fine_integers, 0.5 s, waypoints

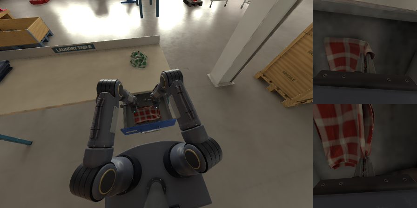R 556 -107 712, 17 0 -98, 98 0 17, 5. L 557 83 713, 18 0 -98, 98 0 18, 4. Base. Head -12 57. Camera 42 -14 1570, 53 -11 -84, -20 -98 0
55631,-10726,71186,21271,21306,1861,491,55707,8336,71347,21295,21266,1993,354,0,0,0,-2022,10018

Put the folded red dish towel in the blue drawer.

58696,-10753,68215,20988,21044,2283,490,58799,8399,68410,20989,20966,2389,450,14,9,0,-2025,10017
